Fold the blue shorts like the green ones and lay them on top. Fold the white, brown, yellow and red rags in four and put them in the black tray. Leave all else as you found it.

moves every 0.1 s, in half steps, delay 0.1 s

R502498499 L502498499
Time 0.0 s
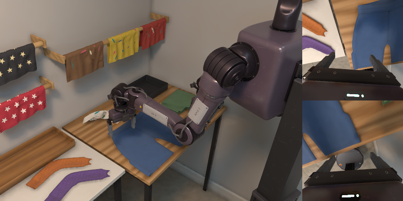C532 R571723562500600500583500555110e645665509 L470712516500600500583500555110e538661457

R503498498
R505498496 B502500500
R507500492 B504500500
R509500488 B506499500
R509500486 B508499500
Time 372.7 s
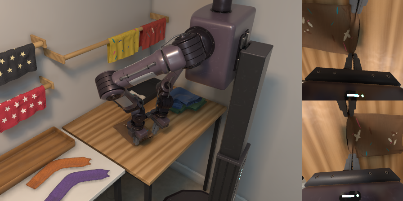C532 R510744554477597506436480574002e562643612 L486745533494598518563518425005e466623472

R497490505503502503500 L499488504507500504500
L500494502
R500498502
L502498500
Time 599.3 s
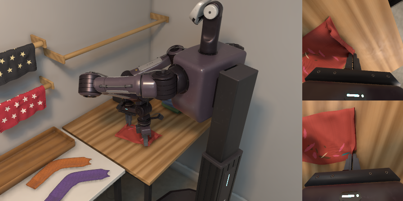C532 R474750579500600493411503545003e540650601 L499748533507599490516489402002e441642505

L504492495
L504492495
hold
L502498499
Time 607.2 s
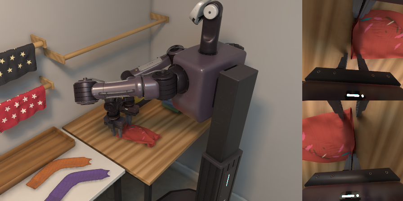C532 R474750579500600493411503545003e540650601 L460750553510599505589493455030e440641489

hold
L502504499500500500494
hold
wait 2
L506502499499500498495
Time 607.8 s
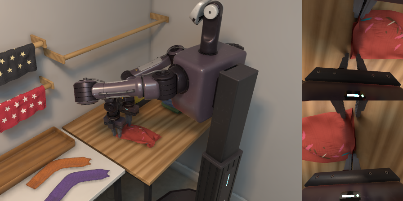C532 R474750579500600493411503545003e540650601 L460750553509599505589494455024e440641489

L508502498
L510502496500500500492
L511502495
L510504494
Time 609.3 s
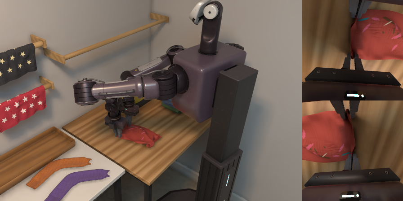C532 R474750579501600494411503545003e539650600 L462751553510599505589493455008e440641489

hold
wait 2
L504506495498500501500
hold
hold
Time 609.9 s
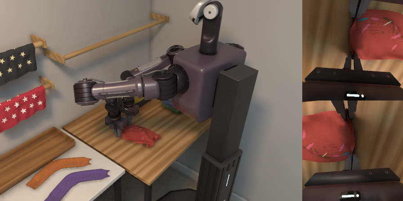C532 R474750579501600494411504545003e539650600 L462750553510599505589493455007e440641488

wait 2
L504504495
L504502495
hold
L505500497
R503494498 L505494497
R502486496 L504488500
R506476494 L506478499500500500490
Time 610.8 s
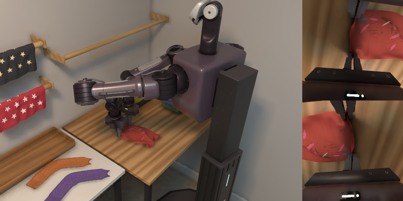C532 R474749579501600494411504545003e539650600 L462749552510599504589493455004e440641488

R510466494 L509468499e499482498
R513462494 L512462497
R516466495 L511464495
R511478495 L508478498
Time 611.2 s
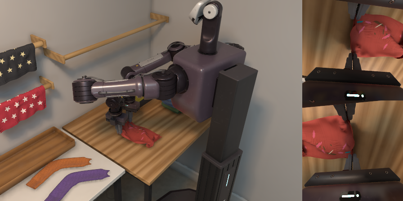C532 R476742578501600494411503545003e540646604 L464743552510599505589493455002e440638487

hold
L502498499
hold
hold
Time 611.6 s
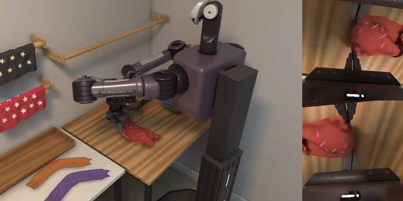C532 R476741577501600494411504545003e541645605 L464741552510599505589493455002e440637486

hold
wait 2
R504492500e495490496 L503492501
R504482500e494478494 L503482501e499484506
R503470501e496470493 L503470501e499472506
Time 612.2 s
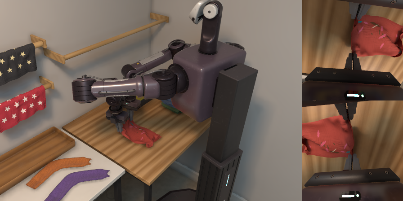C532 R477740578501600494411504545003e541644605 L464740552510599505589493455002e440636486

R503460498e497464495 L503460498e499462506
R503452498e498458497 L503452498e499456503
R504446500e498454497 L502446499e500456500
R504448500e498454497 L503448501e499456503
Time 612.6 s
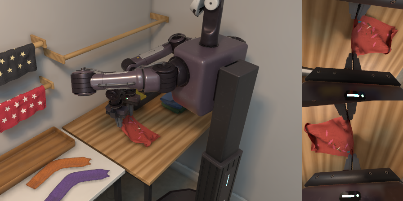C532 R477730577501600494411503545003e541635605 L464730552510599505589493455002e440628485

R504452500e497456495 L503452498e500456504
R503456501e496458493 L503456498e499456506
R503454501e497458495 L502454499e500456504
R503456498e497458495 L503454501e499458506
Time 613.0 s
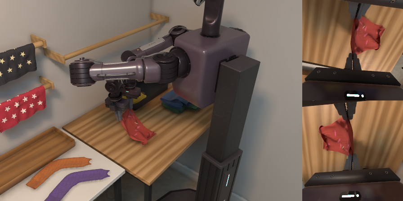C532 R477720578501600494411504545003e541625605 L464720552510599505589493455002e440618485

R504458500e497460495 L503458501e500460504
R504456500e497460495 L503458498e500460504
R503454501e497458495 L502454499e500458504
R504456500e496458493 L503454501e500456504
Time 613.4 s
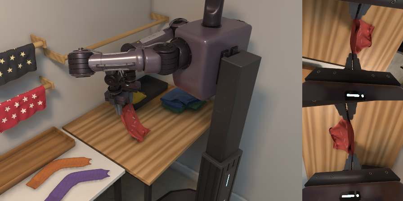C532 R477710577501600494411504545003e541615605 L464710552510599505589493455002e440608485

R504456500e496458493 L503456501e499456506
R504456500e496458493 L503458498e499458506
R504462500e495462491 L503462498e500460507
R503474498e495472491 L504474500e500468507
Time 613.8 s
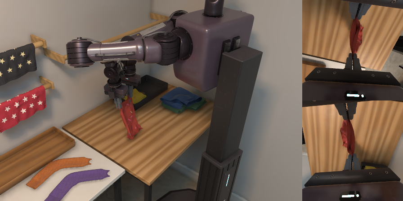C532 R477700578501600494411504545003e541605605 L464701552510599505589493455002e440598485

R502488499 L503486501
R503496501
hold
hold
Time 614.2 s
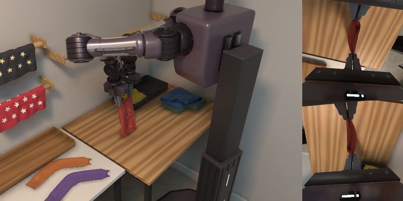C532 R477698577501600494411504545003e541602605 L464698552510599505589493455002e440594486

hold
hold
hold
hold
hold
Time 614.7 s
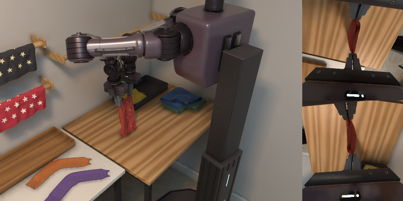C532 R476698578501600494411504545003e541602605 L464698552510599505589493455002e440594486

hold
R504490500502500503500 L503492501502500503500
R506482501505500509500 L504484502504500510500
R506476506507500512500 L506476506507500515500
R506472510508500516500 L506470510509500518500
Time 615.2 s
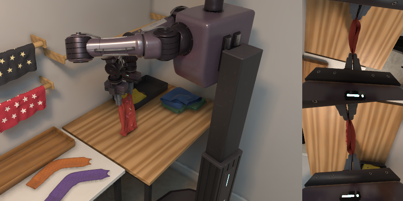C532 R477696578497600496411499545003e542600607 L464696552506600507589498455002e440594485

R507470512509500518500 L506470510510500520500
R507472512509500518500 L506472510510500520500
R506472513509500518500 L506474513511500521500
R506474513509500518500 L504476514511500521500
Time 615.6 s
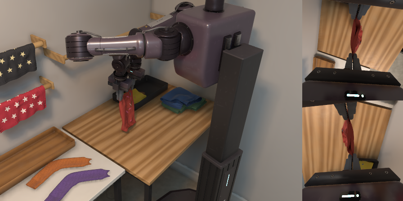C532 R478690580483599503412484545003e548597614 L465690555491599515588515455002e440592484

R507478515509502518500 L505476516510502520500
R508478516510502520500 L508476516510502520500
R508478516508500521500 L509478518510502520500
R510480517508502521500 L508480521512502519500
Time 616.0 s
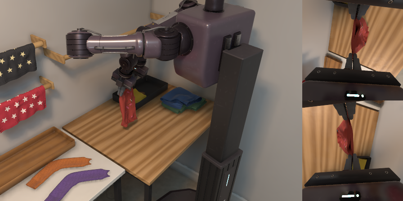C532 R478685584469595510416468544003e553594620 L465685558476595522584531456002e440591488

R510482520510502520500 L508480521512502519500e499494536
R509482523510502520500 L508482521510502520500e502494548
R509482523510502520500 L506484522511502521500e503500555
R509484523510500520500 L507484524510502520500e505502558
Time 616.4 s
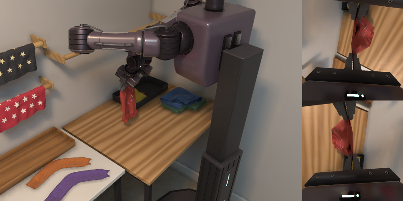C532 R480681588456588517423453542003e560592625 L466681563463588531578547458002e440590496

R509486523509500518500 L509486523509502518500e510498562
R510486520508500516500 L508488521509500515500e512490561
R509492515506502513500 L507492515507500512500e513488551
R506494510505502509500 L506492510505502509500e510486536
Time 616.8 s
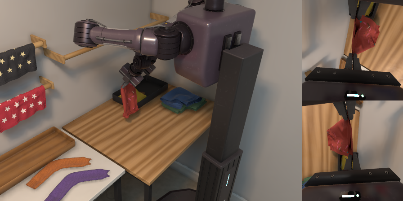C532 R481679593445580522429441539003e566591629 L467679568453580537571559461002e442590510

R502496503503500505500 L505494504e504490518
Le499500503
R503498498
hold
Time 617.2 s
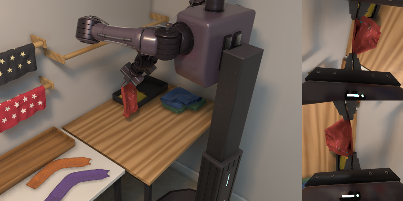C532 R482678594443578524431438538003e568591630 L468678569452578539569562462002e443588515

hold
hold
hold
hold
hold
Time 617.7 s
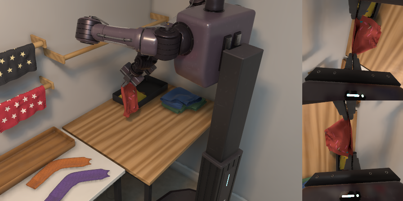C532 R482678594443578524431438538003e568591630 L468678569452578539569561462002e443588514

hold
hold
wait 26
Re504508502
R501498497e517542508
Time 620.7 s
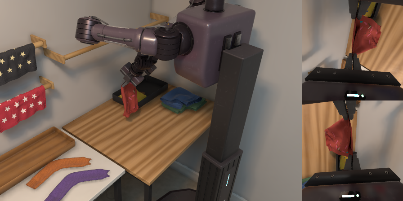C532 R482678594443578524431438538003e568591630 L468678569452578539569561462003e443588514

Re531576509
R504500500e535582504 L504498500
Re534578498
Re532578492
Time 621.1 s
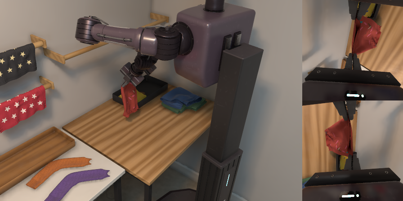C532 R482678594443579524431438538003e573604631 L468678569452579539569561462003e443588514

Re531578486
Re530576479
Re528572473
R502498499e528570469
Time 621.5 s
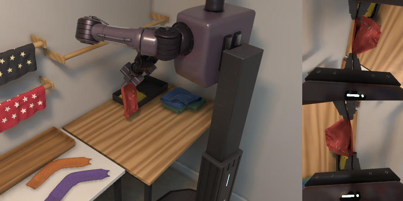C532 R482678594443579524431438538003e580622628 L468678569452578539569561462003e443588514

Re526566465
Re523564460
Re520560457
Re521556454
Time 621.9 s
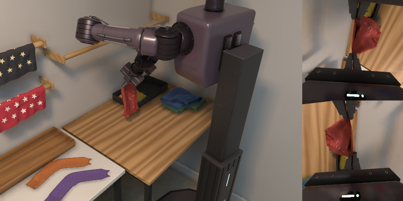C532 R482678594443579524431438538003e586637620 L468678569452578539569561462003e443588514

Re520550452
Re520546452
Re518540453
Re516532457
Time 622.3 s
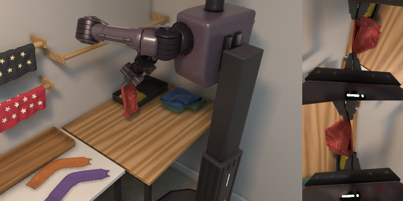C532 R482678594443579524431438538003e590649609 L468678569452579539569561462003e443588514

R503498501
hold
hold
hold
